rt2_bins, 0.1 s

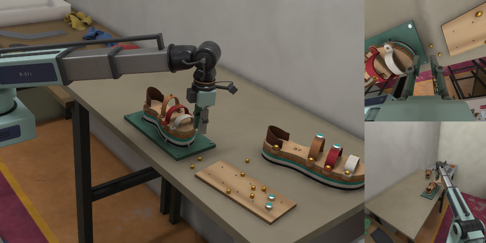R 490 -587 109, 0 0 -100, -29 -96 0, 25. Base. Camera -331 -1505 795, 56 68 -48, 80 -60 7

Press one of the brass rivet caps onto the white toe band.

0 128 125 116 128 128 132 190 128 128 128
